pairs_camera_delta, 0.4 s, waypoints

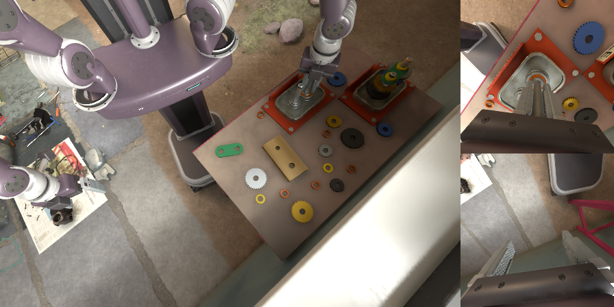R -436 127 621, 8 33 94, 91 -42 7, 94. L 250 -216 656, 8 34 94, 94 29 -19, 20. Base. Camera 1453, -8 -33 -94

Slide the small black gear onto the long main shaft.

R: position x=+0 y=+0 z=+0 | L: position x=-1 y=-7 z=-38 rotation rx=-2.5 ry=-1.2 rz=-1.2 grip=+36 | base forward=+0 left=+0 turn_left=+0.0
